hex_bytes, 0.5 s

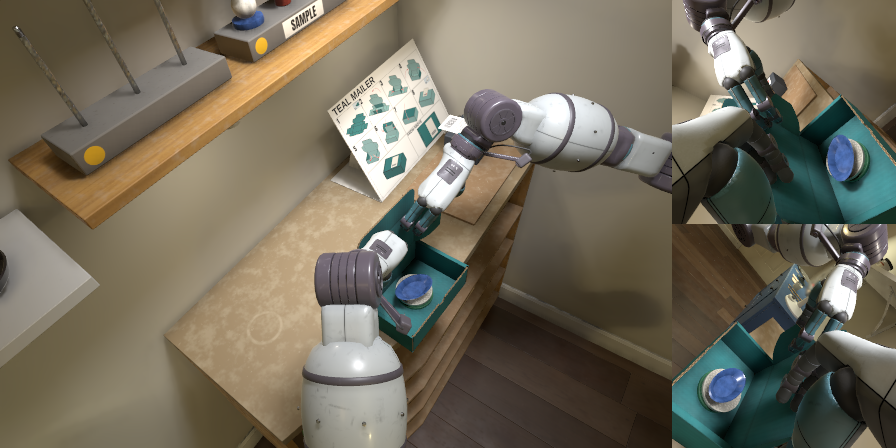R 91 685 600, -32 93 16, -66 -10 -75, 53, tips 20 12 153, 30 85 154, 6 85 155. L -20 688 469, -23 94 27, -56 10 -82, 55, tips 20 -10 153, 30 -80 155, 6 -91 154. Base. Camera 1722, -11 74 66, 99 14 0

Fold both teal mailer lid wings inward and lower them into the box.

8157D380180B7ED800A528008008007FF7B380080179E8018128298038057DA7FEA3780080080080087380280285C800800800800
